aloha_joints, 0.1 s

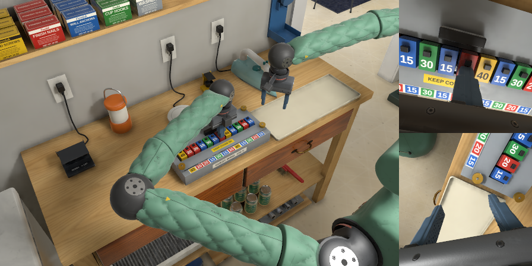R joints 129 35 -108 116 -59 82 127, 621 -55 180, -1 0 -100, 81 59 0, 70. L joints 112 44 -102 114 -74 87 -113, 686 143 81, 0 0 -100, -2 -100 0, 0. Torso joints 512. Base. Camera -67 719 1066, 59 -37 -72, -56 -83 -3
[1.961, 0.767, -1.783, 1.991, -1.295, 1.516, -1.976, 0.00, 2.251, 0.611, -1.893, 2.019, -1.037, 1.430, 2.224, 0.64, 0.512, 0.000, 0.000, 0.000]

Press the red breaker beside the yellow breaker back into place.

[1.982, 0.782, -1.792, 1.995, -1.285, 1.517, -1.990, 0.00, 2.255, 0.612, -1.890, 2.024, -1.035, 1.430, 2.228, 0.64, 0.512, 0.000, 0.000, 0.000]
